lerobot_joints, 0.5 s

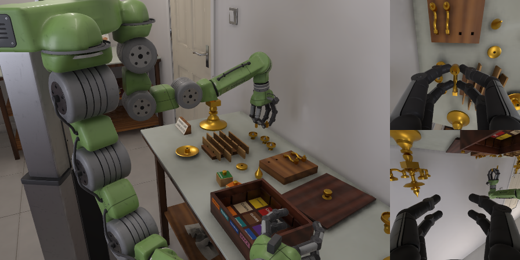R joints 40 10 12 81 134 -122 -125, 543 -260 1005, 52 85 0, -85 52 0, 54, tips 18 -35 146, 18 35 147, -18 35 147, -18 -34 147. L joints 29 -3 85 28 44 -127 51, 518 440 943, 12 8 -99, -81 -56 -15, 12, tips 18 14 146, 18 -14 146, -18 -9 146, -18 10 146. Torso joints 692. Base. Camera 406 -842 1495, -12 90 -42, 99 12 -2
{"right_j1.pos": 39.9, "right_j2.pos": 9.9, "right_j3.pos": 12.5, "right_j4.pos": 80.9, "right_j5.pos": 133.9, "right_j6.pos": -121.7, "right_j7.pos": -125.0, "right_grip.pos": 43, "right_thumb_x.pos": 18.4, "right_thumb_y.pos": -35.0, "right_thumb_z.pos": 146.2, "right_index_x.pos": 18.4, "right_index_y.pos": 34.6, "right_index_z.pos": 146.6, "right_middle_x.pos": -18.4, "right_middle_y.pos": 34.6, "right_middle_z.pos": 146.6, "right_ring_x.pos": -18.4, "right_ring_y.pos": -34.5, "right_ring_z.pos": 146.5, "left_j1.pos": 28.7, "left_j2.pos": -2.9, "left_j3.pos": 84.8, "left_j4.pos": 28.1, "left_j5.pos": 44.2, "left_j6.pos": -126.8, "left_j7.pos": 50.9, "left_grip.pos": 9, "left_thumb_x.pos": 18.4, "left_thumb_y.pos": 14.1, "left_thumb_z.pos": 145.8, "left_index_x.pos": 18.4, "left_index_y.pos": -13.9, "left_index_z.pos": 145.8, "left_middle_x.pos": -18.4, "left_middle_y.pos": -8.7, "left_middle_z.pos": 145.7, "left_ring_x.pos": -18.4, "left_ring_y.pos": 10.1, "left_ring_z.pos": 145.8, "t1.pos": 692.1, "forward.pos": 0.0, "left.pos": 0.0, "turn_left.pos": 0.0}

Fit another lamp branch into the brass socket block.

{"right_j1.pos": 39.9, "right_j2.pos": 9.7, "right_j3.pos": 12.9, "right_j4.pos": 80.6, "right_j5.pos": 133.9, "right_j6.pos": -121.7, "right_j7.pos": -125.2, "right_grip.pos": 43, "right_thumb_x.pos": 18.4, "right_thumb_y.pos": -35.2, "right_thumb_z.pos": 146.2, "right_index_x.pos": 18.4, "right_index_y.pos": 34.6, "right_index_z.pos": 146.6, "right_middle_x.pos": -18.4, "right_middle_y.pos": 35.4, "right_middle_z.pos": 146.7, "right_ring_x.pos": -18.4, "right_ring_y.pos": -34.6, "right_ring_z.pos": 146.6, "left_j1.pos": 45.7, "left_j2.pos": -0.5, "left_j3.pos": 85.1, "left_j4.pos": 29.3, "left_j5.pos": 51.4, "left_j6.pos": -134.0, "left_j7.pos": 38.4, "left_grip.pos": 0, "left_thumb_x.pos": 18.4, "left_thumb_y.pos": -2.7, "left_thumb_z.pos": 137.8, "left_index_x.pos": 18.4, "left_index_y.pos": 9.8, "left_index_z.pos": 134.0, "left_middle_x.pos": -18.4, "left_middle_y.pos": 14.2, "left_middle_z.pos": 132.9, "left_ring_x.pos": -18.4, "left_ring_y.pos": -14.5, "left_ring_z.pos": 132.0, "t1.pos": 692.5, "forward.pos": 0.0, "left.pos": -0.2, "turn_left.pos": 0.0}
